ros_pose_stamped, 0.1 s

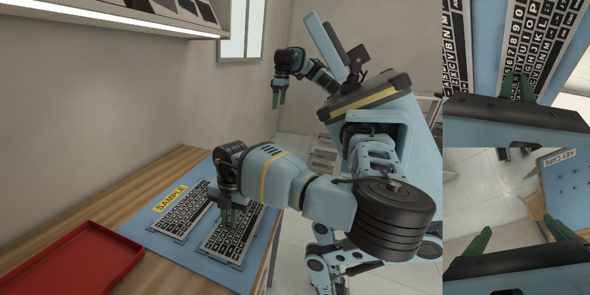R 425 -80 251, 0 0 -100, 0 100 0, 110. L 362 513 27, 0 0 -100, -100 -8 0, 15. Base. Camera 145 928 462, 47 -79 -40, -86 -51 1
right_pose: {position: {x: 0.4246, y: -0.0805, z: 0.2507}, orientation: {x: 0.000, y: -1.000, z: 0.000, w: 0.000}}
right_gripper: {position: 0.1100}
left_pose: {position: {x: 0.3618, y: 0.5133, z: 0.0265}, orientation: {x: 0.736, y: -0.677, z: 0.001, w: 0.001}}
left_gripper: {position: 0.0153}
base: {forward: 0.0000, left: 0.0000, turn_left: 0.000}

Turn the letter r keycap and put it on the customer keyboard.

left_pose: {position: {x: 0.3618, y: 0.5133, z: 0.0257}, orientation: {x: 0.735, y: -0.678, z: 0.001, w: 0.001}}
left_gripper: {position: 0.0193}
base: {forward: -0.0001, left: 0.0001, turn_left: 0.000}
